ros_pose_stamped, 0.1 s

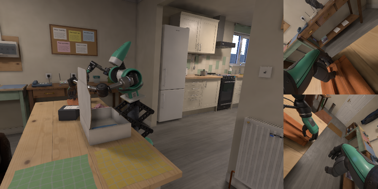R 432 -276 962, -1 0 -100, 100 0 -1, 34, tips 15 22 125, 21 71 125, 4 71 125, -12 71 122, -27 73 110. L 560 -124 822, -1 0 -100, 0 100 0, 28, tips 15 -25 124, 21 -68 126, 4 -69 125, -12 -69 122, -28 -71 109. Base. Camera 688 1524 1205, -46 -86 -21, -88 47 3
right_pose: {position: {x: 0.4322, y: -0.2758, z: 0.9621}, orientation: {x: -0.708, y: -0.706, z: 0.005, w: 0.003}}
right_gripper: {position: 0.0336}
right_thumb: {thumb_x: 0.0150, thumb_y: 0.0225, thumb_z: 0.1248}
right_index: {index_x: 0.0211, index_y: 0.0712, index_z: 0.1253}
right_middle: {middle_x: 0.0044, middle_y: 0.0709, middle_z: 0.1253}
right_ring: {ring_x: -0.0122, ring_y: 0.0715, ring_z: 0.1219}
right_little: {little_x: -0.0272, little_y: 0.0733, little_z: 0.1095}
left_pose: {position: {x: 0.5599, y: -0.1240, z: 0.8216}, orientation: {x: -0.001, y: -1.000, z: -0.001, w: 0.004}}
left_gripper: {position: 0.0281}
left_thumb: {thumb_x: 0.0149, thumb_y: -0.0253, thumb_z: 0.1242}
left_index: {index_x: 0.0210, index_y: -0.0684, index_z: 0.1256}
left_middle: {middle_x: 0.0037, middle_y: -0.0685, middle_z: 0.1254}
left_ring: {ring_x: -0.0124, ring_y: -0.0692, ring_z: 0.1217}
left_little: {little_x: -0.0279, little_y: -0.0707, little_z: 0.1088}
base: {forward: 0.0000, left: 0.0000, turn_left: 0.000}

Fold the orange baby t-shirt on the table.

right_pose: {position: {x: 0.4323, y: -0.2758, z: 0.9620}, orientation: {x: -0.708, y: -0.706, z: 0.005, w: 0.003}}
right_gripper: {position: 0.0335}
right_thumb: {thumb_x: 0.0152, thumb_y: 0.0219, thumb_z: 0.1241}
right_index: {index_x: 0.0212, index_y: 0.0718, index_z: 0.1254}
right_little: {little_x: -0.0272, little_y: 0.0735, little_z: 0.1095}
left_pose: {position: {x: 0.5598, y: -0.1256, z: 0.8180}, orientation: {x: -0.001, y: -1.000, z: -0.001, w: 0.004}}
left_gripper: {position: 0.0280}
left_thumb: {thumb_x: 0.0149, thumb_y: -0.0252, thumb_z: 0.1248}
left_index: {index_x: 0.0209, index_y: -0.0678, index_z: 0.1253}
left_middle: {middle_x: 0.0037, middle_y: -0.0687, middle_z: 0.1255}
left_ring: {ring_x: -0.0125, ring_y: -0.0693, ring_z: 0.1217}
left_little: {little_x: -0.0279, little_y: -0.0705, little_z: 0.1088}
base: {forward: 0.0000, left: -0.0001, turn_left: 0.000}
